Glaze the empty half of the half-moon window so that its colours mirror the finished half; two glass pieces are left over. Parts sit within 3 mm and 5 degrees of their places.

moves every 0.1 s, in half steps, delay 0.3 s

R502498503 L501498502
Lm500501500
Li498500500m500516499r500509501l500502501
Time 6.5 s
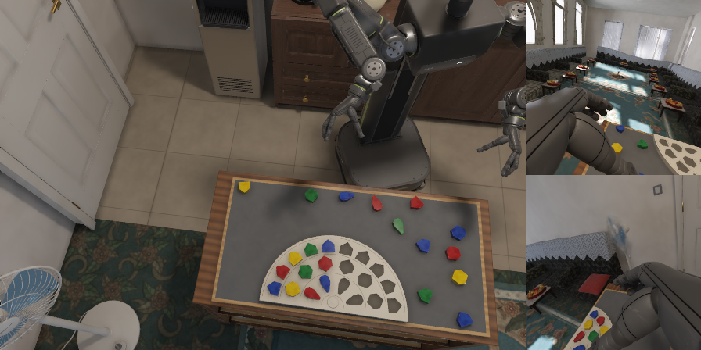C566 R548781401507553415400506496081t513490603i518589604m503590605r489590602l476588586e538739505 L663809392434559454454517587081t513510603i518411604m503411605r489410602l476412586e751798460

Li497500500m500537488r500536496l502520506
Li496500500m501547468r502554473l505545497
Li497500500m502536463r502544457l506552473
Lm501516473r502521462l504533460
Li499500500
L502500503m500501495r500500494l500500488
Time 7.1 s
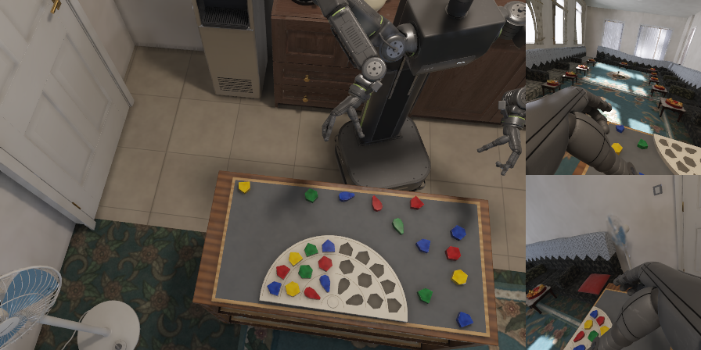C566 R548781401507553415400506496081t513490603i518589604m503590605r489590602l476588586e538739505 L663809392434559454454517587065t513510603i514411604m504455584r490457588l479446589e751798459

Lm500500496l500499497
Lr500500498l500500498 B500498500
B501494498
Lr500500498 B501488496
B502482495
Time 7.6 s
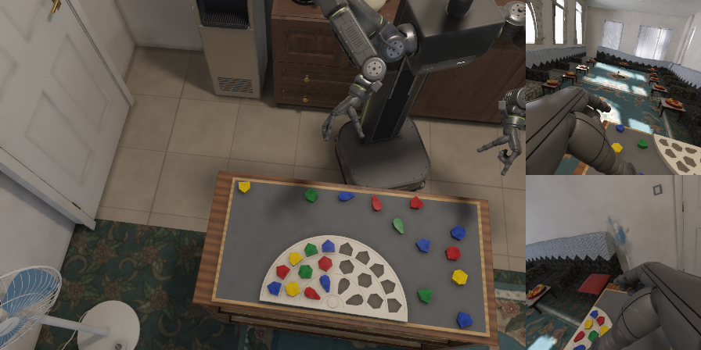C566 R548781401507553415400506496081t513490603i518589604m503590605r489590602l476588586e538739505 L663809392434559454454517587061t513511603i513411604m505464564r491467558l482468552e751798460

B503476493
Lr500499499 B504471491
B504465490
B504460489
B504455487
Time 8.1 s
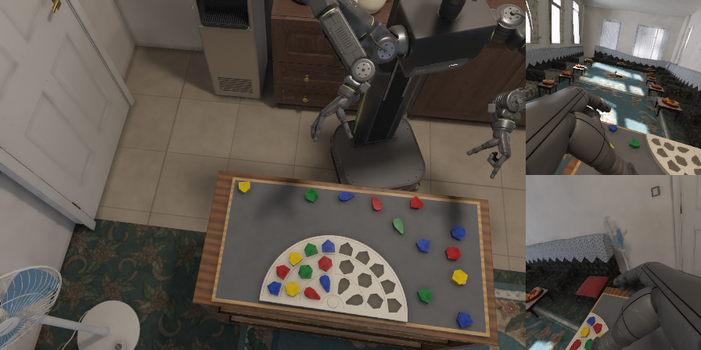C566 R538781401505553415400506498081t513490603i518589604m503590605r489590602l476588586e530739504 L652809389433559455456517588061t513511603i513411604m505463563r491467556l482468550e743798456

R495500503 B505451485
B506447485
B506444484
B506441483
B506438482
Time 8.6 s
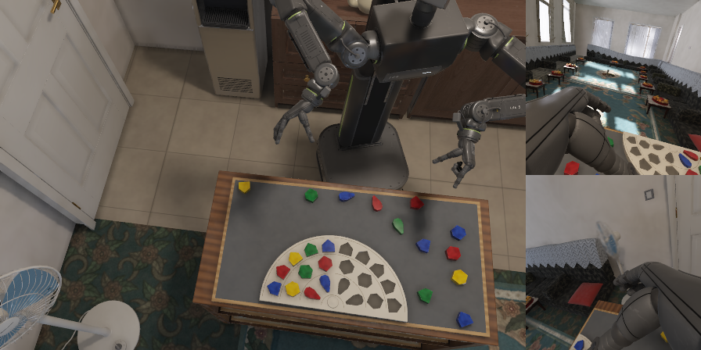C566 R513781399501553415400506502081t513490603i518589604m503590605r489590602l476588586e508739503 L626809383431559458460517590061t513511603i513411604m505463563r491466555l482468550e718798445

B506436481
B507435481
B507434481
B507433481
B507433480
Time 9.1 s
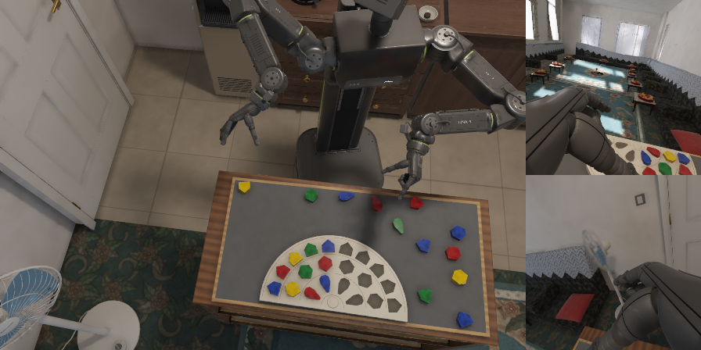C566 R469781399495553415401506509081t513490603i518589604m503590605r489590602l476588586e476739503 L581809375428559463467517593061t513511603i513411604m505463563r491466555l482468550e682798431

B507434480
B506436481
B506438482
B506440483
B506443484
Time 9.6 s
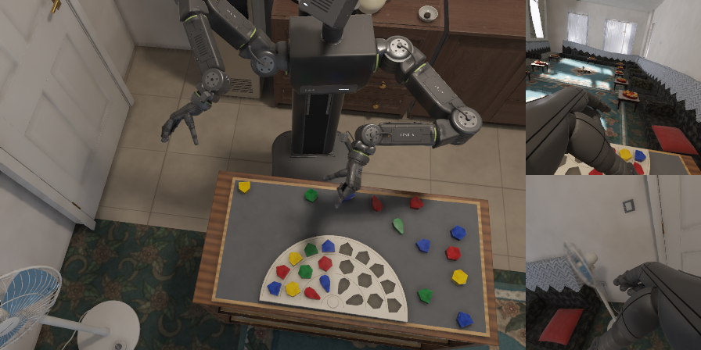C566 R425781402489553416402506517081t513490603i518589604m503590605r489590602l476588586e440739505 L535809369426559469474517595061t513511603i513411604m505463563r491466555l482468550e640798418

B506446484
B505450485
B505454487
B504459488
B504463489
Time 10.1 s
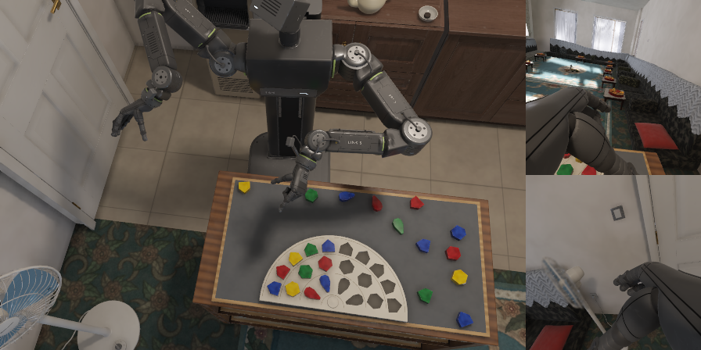C566 R388781407484553417403506523081t513490603i518589604m503590605r489590602l476588586e408739509 L496809368424559473480517596061t513511603i513411604m505463563r491466555l482468550e603798410

B503469491
B503474493
B502480494
B502486496
B501493498
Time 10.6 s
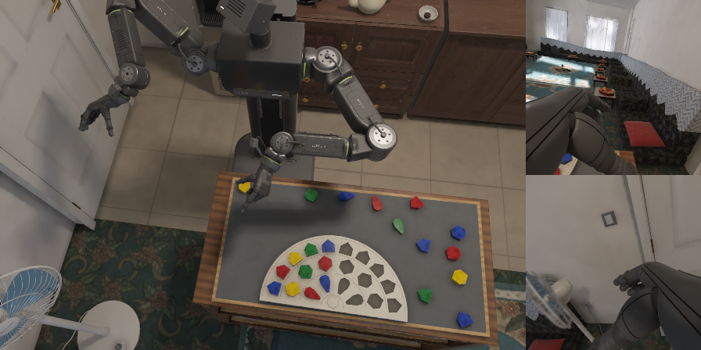C566 R364781412480553417404506527081t513490603i518589604m503590605r489590602l476588586e387739513 L470809368423559477484517597061t513511603i513411604m505463563r491466555l482468550e577798405

hold
hold
hold
hold
hold
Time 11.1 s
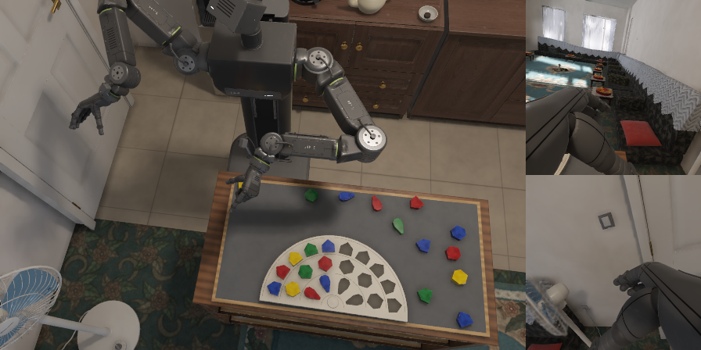C566 R358781413480553418404506528081t513490603i518589604m503590605r489590602l476588586e381739515 L464809368422559477485517597061t513511603i513411604m505463563r491466555l482468550e569798404

E504500
E522502
E550505
E584508
E614510
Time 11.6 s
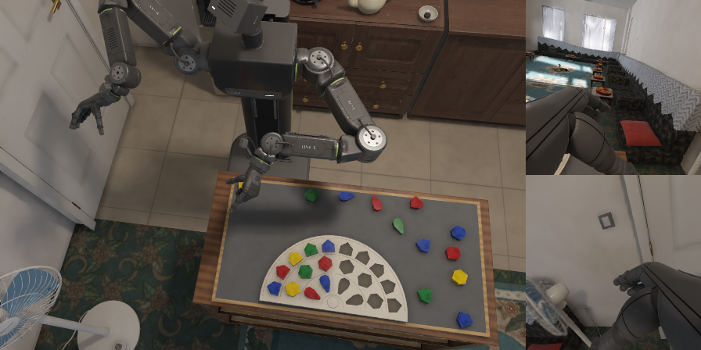C566 R358781413480553418404506528081t513490603i518589604m503590605r489590602l476588586e381739515 L464809368422559477485517597061t513511603i513411604m505463563r491466555l482468550e569798404

E636512
E648513
E649513
E639512
E617510
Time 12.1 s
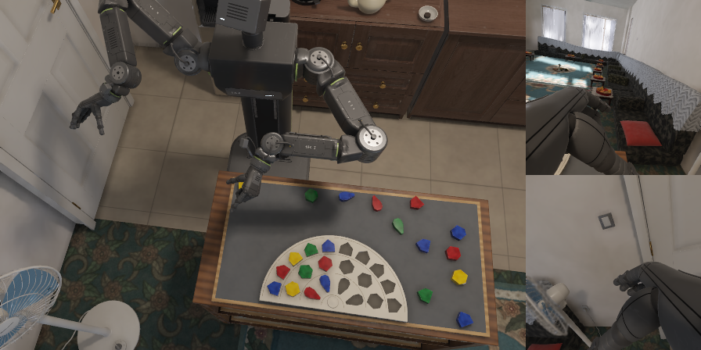C566 R358781413480553418404506528081t513490603i518589604m503590605r489590602l476588586e381739515 L464809368422559477484517597061t513511603i513411604m505463563r491466555l482468550e569798404

E587508
E552505
hold
hold
hold
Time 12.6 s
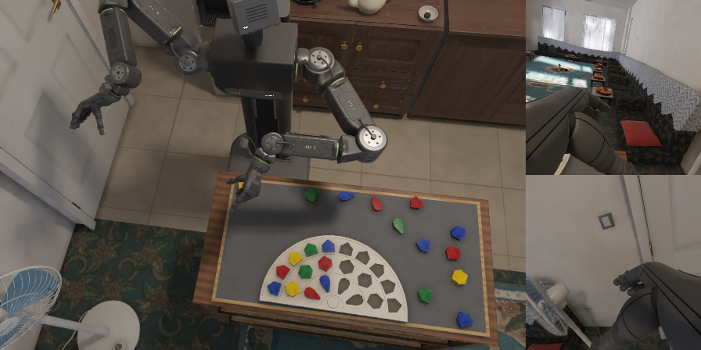C566 R358781413480553418404506528081t513490603i518589604m503590605r489590602l476588586e381739515 L464809368422559477484517597061t513511603i513411604m505463563r491466555l482468550e569798404

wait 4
L500506504499502497500
L498522510497506492500e499524502
L496548520493510486500e496544505
L493576532490516478500e493572510
L490600544484522471500e492592518
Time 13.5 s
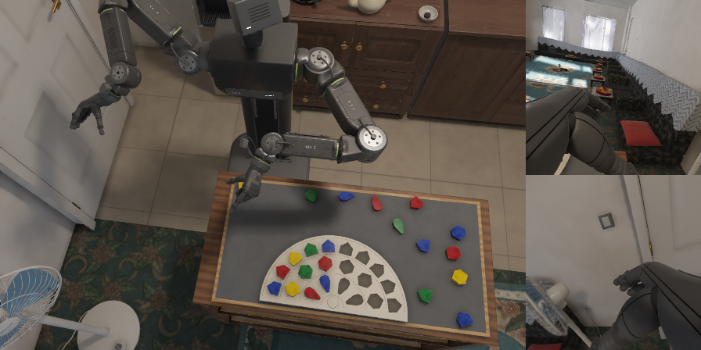C566 R358781413480553418404506528081t513490603i518589604m503590605r489590602l476588586e381739515 L464810369423559477485517597061t513511603i513411604m505463563r491466555l482468550e569798404

L490618559480528465500e491612531
L490628572478530460500e492626544
L494632585476532459500e490636563
L499628593474530458500e494636580
L505620598474530460500e495628596
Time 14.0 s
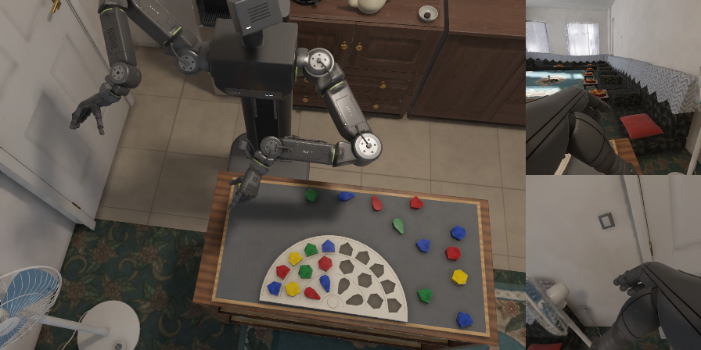C566 R358781413480553418404506528081t513490603i518589604m503590605r489590602l476588586e381739515 L462827375431570481501527596061t513511603i513411604m505463563r491466555l482468550e568814407

L510608598476526461500e496616605
L514594593477524464500e500598609
L516576583479520467500e498580606
L516560573482516470500e498562595
L515544557486510477500e499544578
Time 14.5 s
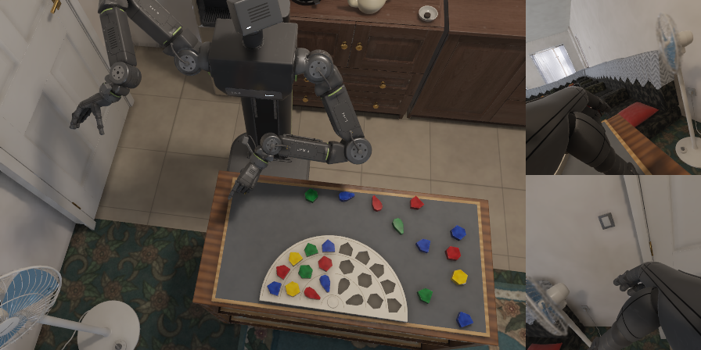C566 R358781413480553418404506528081t513490603i518589604m503590605r489590602l476588586e381739515 L463854395451585480532539586061t513511603i513411604m505463563r491466555l482468550e566842424

L511530540492506483500e498528554
L507514523e500514530
L504504511499502497500
L503500503
hold
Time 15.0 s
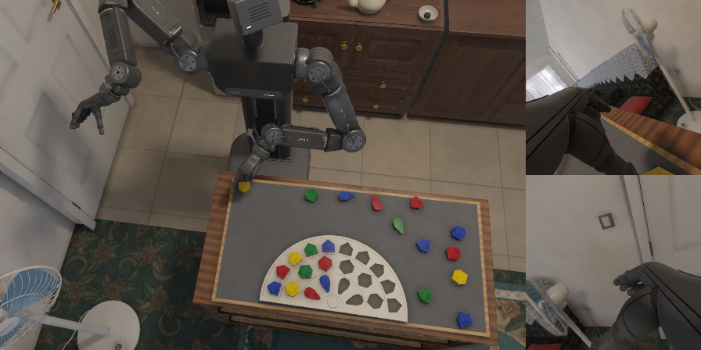C566 R358781413480553418404506528081t513490603i518589604m503590605r489590602l476588586e381739514 L466867409466590474549541577061t513511603i513411604m505463563r491466555l482468550e566855443

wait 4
L503498503
hold
hold
hold
L503498499517492501500t500497501i500503501
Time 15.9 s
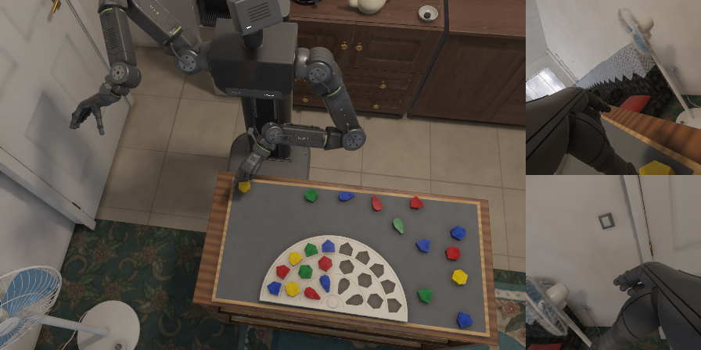C566 R358781413480553418404506528081t513490603i518589604m503590605r489590602l476588586e381739514 L466868410467591474551540576061t513511603i513411604m505463563r491466555l482468550e567855445

L503500497535482504500t500491501i500508501
L504506495551476507500t500489501i500511501
L504520495559474510500t500488500i500511500
L506548496557476514500t500496500i500505500
L505572498550480515500t500498500
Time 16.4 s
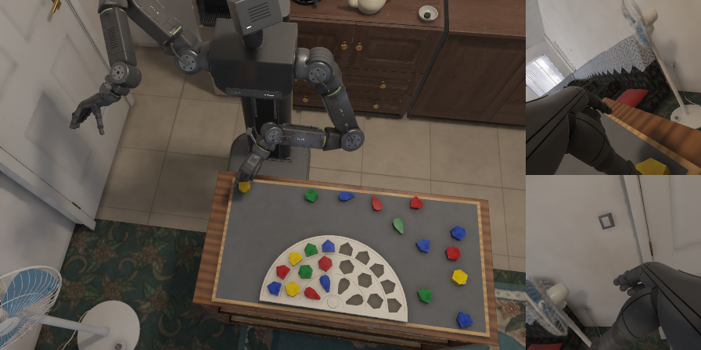C566 R358781413480553418404506528081t513490603i518589604m503590605r489590602l476588586e381739514 L467868410467593483545531584052t513505605i513417605m505463563r491466555l482468550e565856444

L507580499534486513500t500498500i500502500
L504572500518492508500e511502520
L504546502e509500510
Le505500504
L504506502500500500500
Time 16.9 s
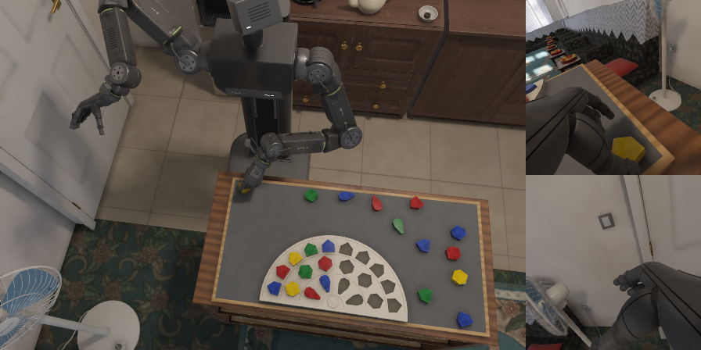C566 R358781413480553418404506528081t513490603i518589604m503590605r489590602l476588586e381739514 L467880410459590512530501595040t513497605i513425605m505463563r491466555l482468550e563858448

hold
hold
hold
L500510500t500496500i500506500
L500520500500502500500
L499528502t500496500i500506500
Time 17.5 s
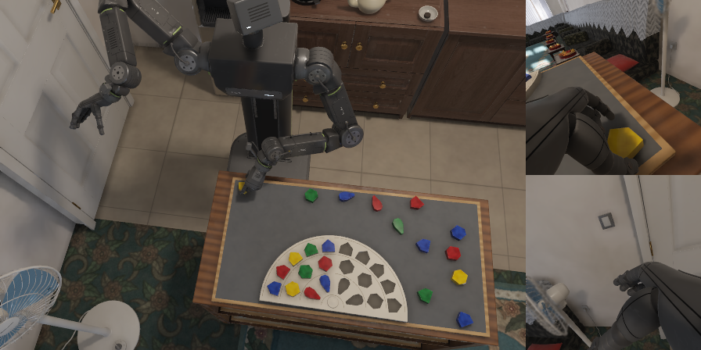C566 R358781413480553418404506528081t513490603i518589604m503590605r489590602l476588586e381739514 L467885410458590513529500596038t513496604i513426605m505463563r491466555l482468550e565858449

L501526503t500496500i500505500
L501518503t500496500i500505500
Lt500496500i499500500
Lt500496500
L502500501t500496500i500498500
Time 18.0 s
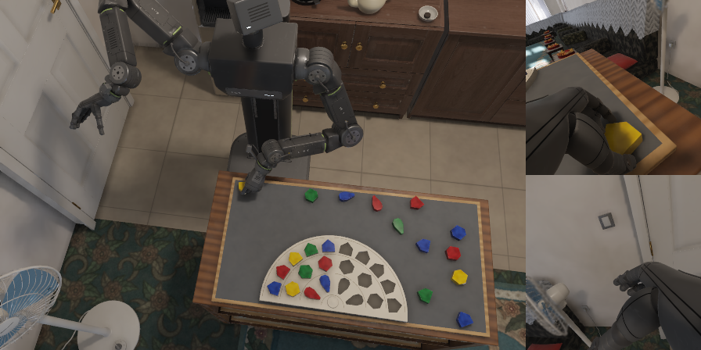C566 R358781413480553418404506528081t513490603i518589604m503590605r489590602l476588586e381739514 L467889410458590513530500595030t513491604i513433605m505463563r491466555l482468550e564858450

Lt500496500
Lt500496500
L504486500500498500500i500504500l500500499
L508462497500496500500t500493499i500509499m501500498r500500498l501500498
L527440483500486500500t500493499i501510499m501500497
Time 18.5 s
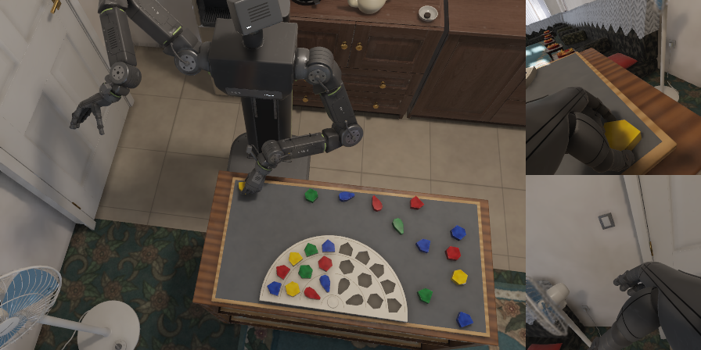C566 R358781413480553418404506528081t513490603i518589604m503590605r489590602l476588586e381739514 L467890410458590513530500595025t513486605i513433605m505463563r491466555l482468550e564859450

L562430462500470500500r500500497l501500498
L596438439500452500500t500495499i500505499m500500497l501500498e543480506
L622460424500438500500t499502501i499499501m500500502r500500502l500500502e551478513
L635480415500432500500t499499501i499501501e550478520
L639492412498428499500t500499501e542482523
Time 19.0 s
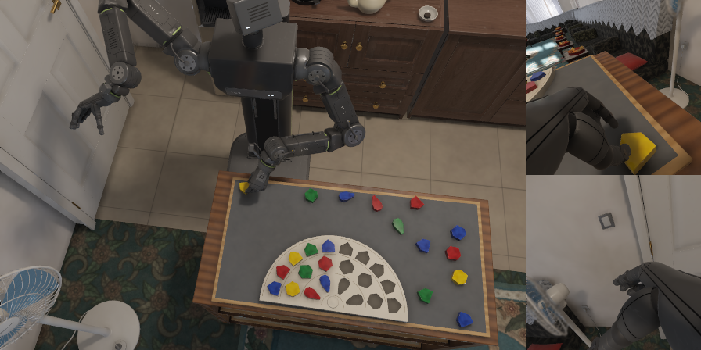C566 R358781413480553418404506528081t513490603i518589604m503590605r489590602l476588586e381739514 L471882407458590510523500597014t513479604i514442604m506463560r492466553l483467548e566857449

L639496410498428499500t500496500i500504500e533484519
L639500410498426499500t500495500i500504500e523488512
L626500420498434499500t500495500i500504500
L601500437499448497500t500496500i500504500e511492496
L566498453498462499500t500496500i501505500e540448448
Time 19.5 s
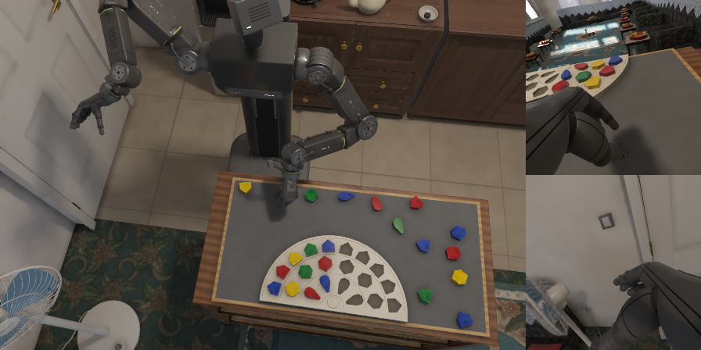C566 R358781413480553418404506528081t513490603i518589604m503590605r489590602l476588586e381739514 L502876386458590487470499595010t513476604i513444605m506464562r492466555l482468550e576853453

L554500460500468500500t500496500i501505500e570392404
L560500463501470498500t500496500i501505500e575366393
L581502454501460498500t500495500i500505500e558358401
L606502437503448499500t500495500i500505500e537362409
L628498421500436500500t500495500i501505500e519374421
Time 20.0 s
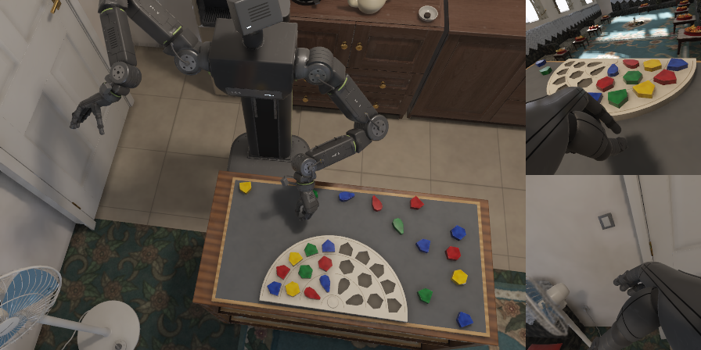C566 R358781413479553418404506528081t513490603i518589604m503590605r489590602l476588586e381739514 L519876373464590473440500580000t513470605i514451605m506463562r492466555l482468550e583845446

L640496413500428500500t500496499i501505499l500500499e504398436
L642494409500426500500t501490496i502510496m500500498r500500498l500500498e490426448
L638494409501428498500t500494498i500506498m500500497e478450451
L634496408501428498500t500494499i500504499r500500497l501500498e468472453
L632496407501428498500t500497499i500501500m500500499r500499499l500499499e454492450
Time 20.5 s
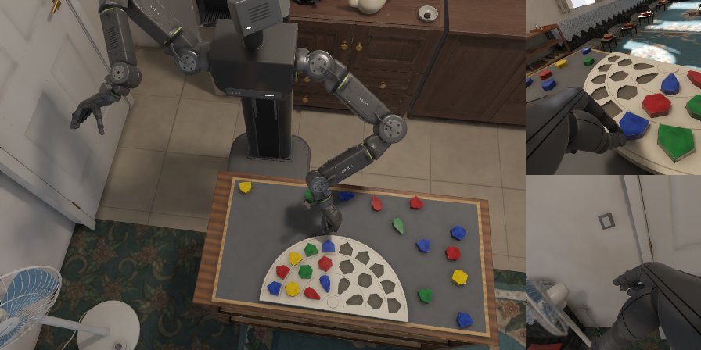C566 R358781413479553418404506528081t513490603i518589604m503590605r489590602l476588586e381739515 L544877357479590461412500548000t513466605i514457606m506463562r492466555l482468550e592817428

L627500409500430500500t501495498i501502499m500500501l500499500e444504449
L617510416500436500500r500500501e430514446
L594524434500448500500t501493498i501506498
L562538457499466497500m500500499r500500499l500500499
L531538479499482497500m500500498
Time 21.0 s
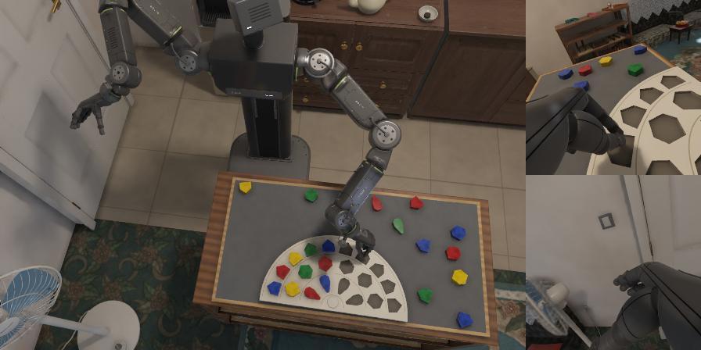C566 R358781413479553418404506528081t513490603i518589604m503590605r489590602l476588586e381739515 L574877336501590457400499496000t512466605i514457606m506463560r492466553l482467548e585810418

L511526494i501506498r500499498l500500498
L500512500500498500500t501495498i501505498m500500498
hold
Lr500500499
Lt500495498
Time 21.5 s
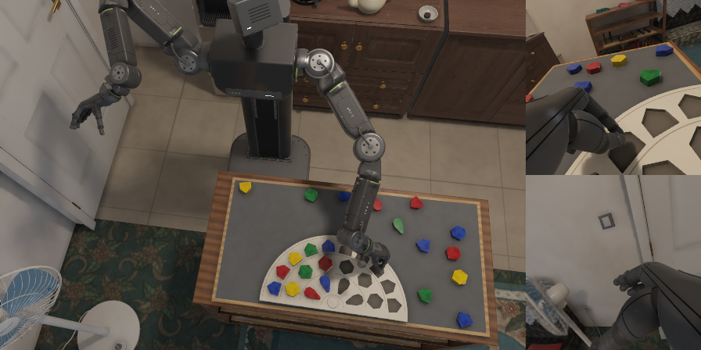C566 R358781413480553418404506528081t513490603i518589604m503590605r489590602l476588586e381739515 L586883329511590458403500475000t512465605i515456606m506463558r492465552l482467547e573815410

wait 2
L498500504
Lt501496498i501504498
hold
L499498502
Li500504499
Lt500496499
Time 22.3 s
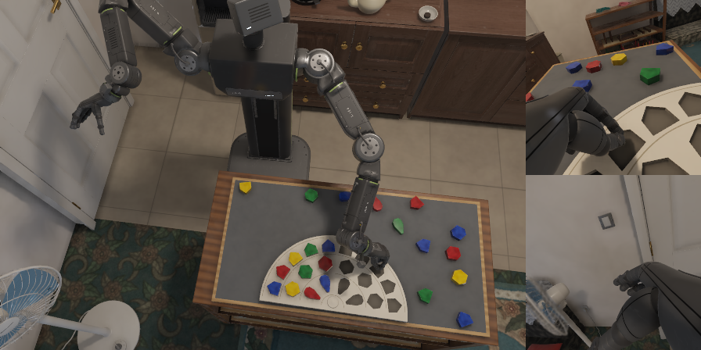C566 R358781413479553418404506528081t513490603i518589604m503590605r489590602l476588586e381739515 L585884329511590458403500475000t512465604i515456605m506463557r492465551l482467546e572816410

hold
L499496502t500497499
L499484502t500505500i500495501m500500501r500500501l501500501
L499468502t500522502i498478503m500500503r500500502
L501450503t500532501i498468501m499500505l500500503
L501438503t500528500i498473499r500500502
L501430503i499486497m500500502e520450498
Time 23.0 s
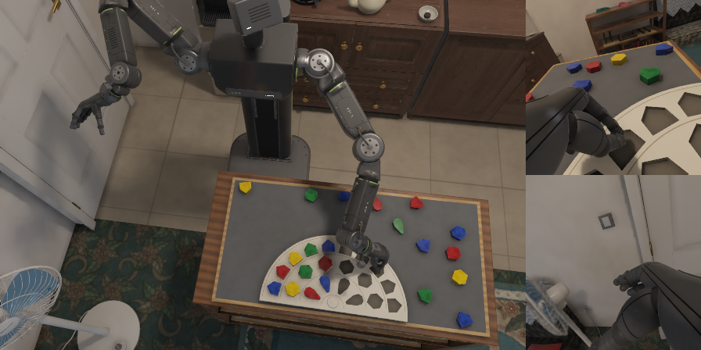C566 R358781413479553418404506528081t513490603i518589604m503590605r489590602l476588586e381739515 L585883329510590458403500475000t512466604i515456606m506463557r492465551l482467546e572815410

L501430503t500506499i499490498r500500502l500500501e518434495
L501448503i500496498e508446491
Li500500499
Lt500499500r500501501
hold
